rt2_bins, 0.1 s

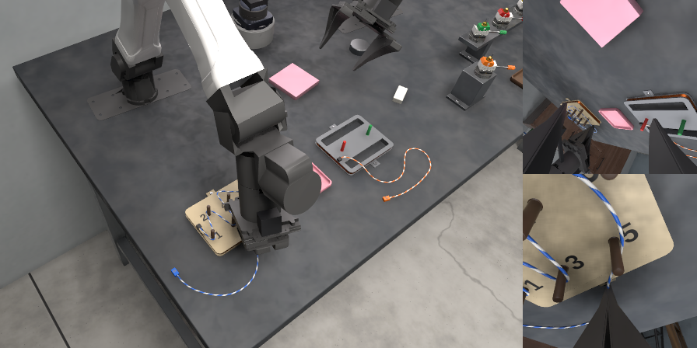R 466 -280 15, 35 -9 -93, 25 97 0, 0. L 250 38 110, 13 -64 -75, 69 61 -40, 75. Camera 743 -493 651, -48 37 -80, 53 84 7

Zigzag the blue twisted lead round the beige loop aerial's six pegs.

0 128 129 128 127 128 133 255 128 128 128 128 128 128 0
